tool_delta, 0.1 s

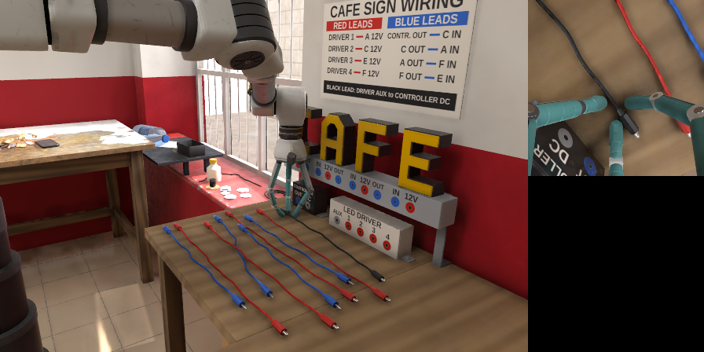R 67 421 1012, 0 100 0, -86 0 52, 23, tips 0 -18 199, 15 9 200, -15 9 200. Base. Camera 433, 0 30 95, 100 0 0

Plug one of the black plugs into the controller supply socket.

R499501501500500494501t500500500i500500500m500500500 B500500500
